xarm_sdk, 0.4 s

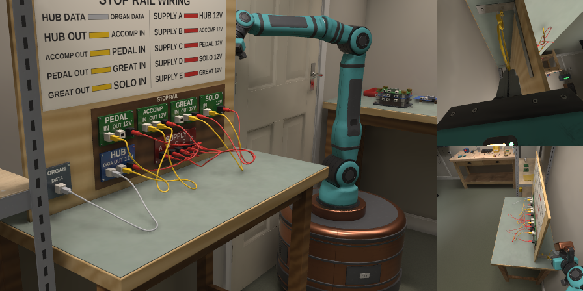R 683 -242 1160, 76 12 -64, -16 99 1, 2. Base. Camera 2196 859 1374, -78 -57 -27, -59 81 1
arm.set_servo_cartesian([683.1, -242.1, 1160.1, 179.5, 50.1, -171.2])
arm.set_gripper_position(12)
base.move(0.0, 0.0, 0.0)

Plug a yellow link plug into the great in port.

arm.set_servo_cartesian([591.2, -223.1, 1213.3, 180.1, 50.2, -179.6])
arm.set_gripper_position(0)
base.move(-0.1, -0.1, 0.0)
